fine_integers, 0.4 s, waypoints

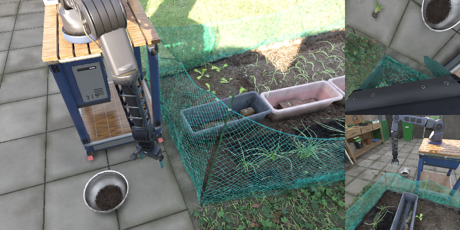R 733 102 438, 4 10 -99, -74 -66 -10, 110. Camera 1396 -17 1478, -65 22 -73, 31 95 1
73344,10196,43822,-27648,12339,23,11000

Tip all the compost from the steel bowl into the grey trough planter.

71216,4650,40050,-25982,10246,-2746,10700
